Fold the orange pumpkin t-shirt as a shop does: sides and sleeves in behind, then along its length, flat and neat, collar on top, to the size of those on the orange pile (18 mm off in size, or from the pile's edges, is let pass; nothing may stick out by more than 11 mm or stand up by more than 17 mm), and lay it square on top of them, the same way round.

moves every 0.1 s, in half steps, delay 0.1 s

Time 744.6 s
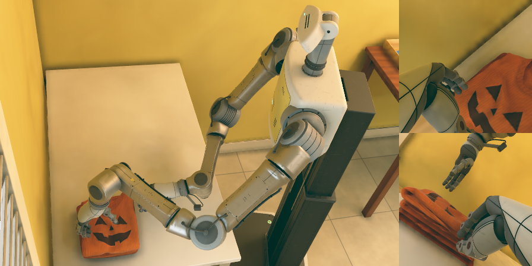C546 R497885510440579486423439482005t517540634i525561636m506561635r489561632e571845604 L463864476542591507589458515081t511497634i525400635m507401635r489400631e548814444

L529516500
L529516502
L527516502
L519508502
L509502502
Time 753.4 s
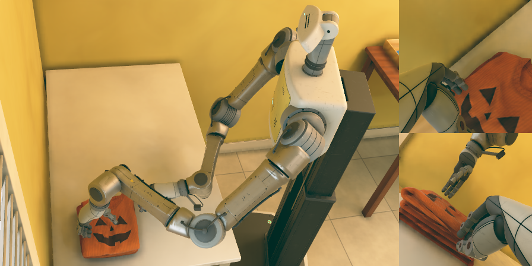C546 R497885510440579486423439482005t517540634i525561636m506561635r489561632e571845604 L462869479542591508589458515080t511497634i525401636m507401635r489400631e548816448

hold
hold
hold
L503500503
L503504503
L502508502
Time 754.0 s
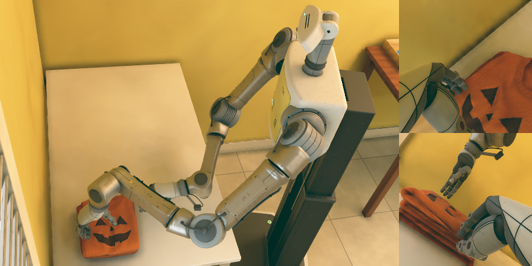C546 R497885510440579486423439482005t517540634i525561636m506561635r489561632e571845604 L462870478541591507589458515080t511497634i525401636m507401635r489400631e548816448

L502510502
L502510502
L503510503
L503508503
L503508503
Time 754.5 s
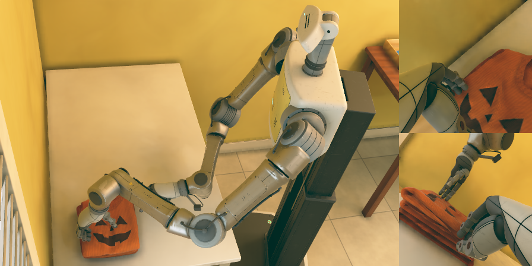C546 R497885510440579486423439482005t517540634i525561636m506561635r489561632e571845604 L462874479542591507589458515080t511497634i525401636m507401635r489400631e548817449

L502508502
L502510502498500498500
L502510502
L500508502
L502508502
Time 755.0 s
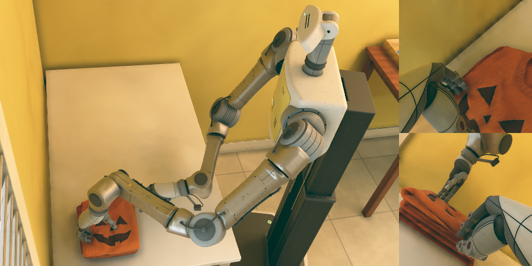C546 R497885510440579486423439482005t517540634i525561636m506561635r489561632e571845604 L462877479542590507589457515080t511497634i525401636m507401635r489400631e548818450

L502508502
Li500499499
hold
hold
hold
L502490502
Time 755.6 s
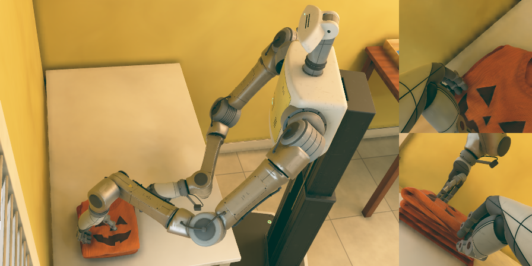C546 R497885510440579486423439482005t517540634i525561636m506561635r489561632e571845604 L462878479542591507589458515080t511497634i525402635m507401635r489400631e548819450

L504480501
L502468502e494486491
L502460502e493482489
L502454500
L504456501502500500500
